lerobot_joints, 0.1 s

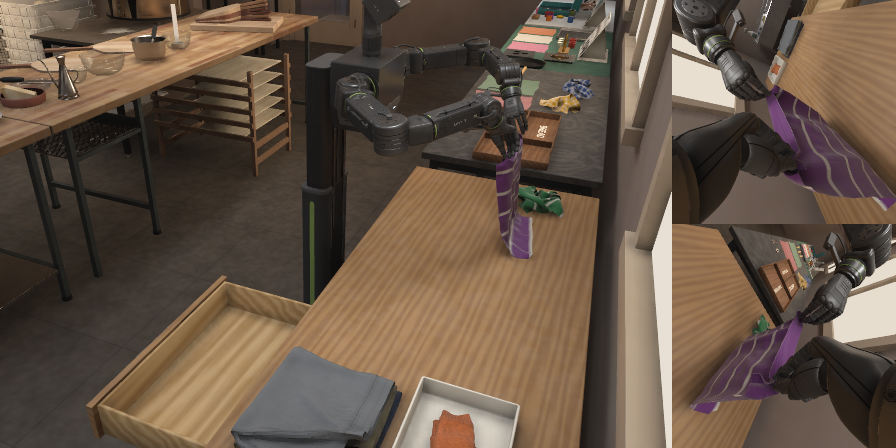R joints 86 53 -79 106 94 -55 -43, 545 -133 1145, 40 -2 -92, 6 100 0, 0, tips 13 37 104, 18 46 106, 2 39 105, -10 38 102, -23 40 91. L joints 97 42 -94 106 90 -47 -27, 542 56 1146, 40 3 -92, -9 100 0, 0, tips 13 -34 105, 18 -44 106, 6 -45 107, -11 -38 102, -23 -40 92. Torso joints 823. Base. Camera 747 -1844 1836, -35 80 -49, 91 41 1
{"right_j1.pos": 85.5, "right_j2.pos": 52.8, "right_j3.pos": -78.6, "right_j4.pos": 105.8, "right_j5.pos": 94.3, "right_j6.pos": -55.3, "right_j7.pos": -43.0, "right_grip.pos": 0, "right_thumb_x.pos": 13.0, "right_thumb_y.pos": 37.2, "right_thumb_z.pos": 104.2, "right_index_x.pos": 17.9, "right_index_y.pos": 45.6, "right_index_z.pos": 106.5, "right_middle_x.pos": 2.2, "right_middle_y.pos": 38.8, "right_middle_z.pos": 105.5, "right_ring_x.pos": -10.4, "right_ring_y.pos": 37.9, "right_ring_z.pos": 102.4, "right_little_x.pos": -23.3, "right_little_y.pos": 40.1, "right_little_z.pos": 91.3, "left_j1.pos": 97.5, "left_j2.pos": 42.3, "left_j3.pos": -93.7, "left_j4.pos": 105.7, "left_j5.pos": 89.9, "left_j6.pos": -46.8, "left_j7.pos": -27.4, "left_grip.pos": 0, "left_thumb_x.pos": 12.9, "left_thumb_y.pos": -34.1, "left_thumb_z.pos": 105.3, "left_index_x.pos": 18.0, "left_index_y.pos": -44.3, "left_index_z.pos": 106.2, "left_middle_x.pos": 6.0, "left_middle_y.pos": -44.7, "left_middle_z.pos": 106.6, "left_ring_x.pos": -11.0, "left_ring_y.pos": -37.8, "left_ring_z.pos": 102.4, "left_little_x.pos": -23.2, "left_little_y.pos": -39.6, "left_little_z.pos": 91.9, "t1.pos": 822.8, "forward.pos": 0.0, "left.pos": 0.0, "turn_left.pos": 0.0}

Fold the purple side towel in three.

{"right_j1.pos": 84.3, "right_j2.pos": 56.0, "right_j3.pos": -81.1, "right_j4.pos": 111.8, "right_j5.pos": 92.6, "right_j6.pos": -53.1, "right_j7.pos": -40.1, "right_grip.pos": 0, "right_thumb_x.pos": 17.0, "right_thumb_y.pos": 67.8, "right_thumb_z.pos": 86.4, "right_index_x.pos": 15.9, "right_index_y.pos": 23.4, "right_index_z.pos": 96.1, "right_middle_x.pos": 5.0, "right_middle_y.pos": 28.9, "right_middle_z.pos": 99.4, "right_ring_x.pos": -10.4, "right_ring_y.pos": 37.9, "right_ring_z.pos": 102.4, "right_little_x.pos": -23.4, "right_little_y.pos": 40.6, "right_little_z.pos": 91.7, "left_j1.pos": 95.9, "left_j2.pos": 44.4, "left_j3.pos": -95.2, "left_j4.pos": 111.4, "left_j5.pos": 86.9, "left_j6.pos": -45.6, "left_j7.pos": -23.1, "left_grip.pos": 1, "left_thumb_x.pos": 17.1, "left_thumb_y.pos": -69.2, "left_thumb_z.pos": 85.7, "left_index_x.pos": 15.6, "left_index_y.pos": -22.9, "left_index_z.pos": 96.0, "left_middle_x.pos": 4.2, "left_middle_y.pos": -32.4, "left_middle_z.pos": 100.5, "left_ring_x.pos": -11.0, "left_ring_y.pos": -37.7, "left_ring_z.pos": 102.3, "left_little_x.pos": -22.9, "left_little_y.pos": -39.7, "left_little_z.pos": 91.8, "t1.pos": 824.9, "forward.pos": 0.0, "left.pos": 0.0, "turn_left.pos": 0.0}
